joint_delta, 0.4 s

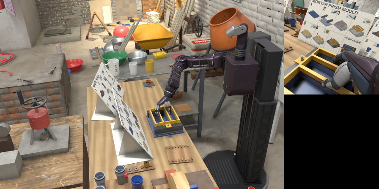R joints 83 25 -99 99 50 -47 88, 528 78 78, -9 41 -91, 98 21 -1, 51, tips 13 7 105, 17 71 105, 3 72 105, -11 71 102, -23 71 91. Torso joints 595. Base. Camera 640 1540 1031, 1 -88 -48, -100 2 -6

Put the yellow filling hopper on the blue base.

R492499500496493505500485t503549481i500471493m500485497r500493500l500497501 B500500500
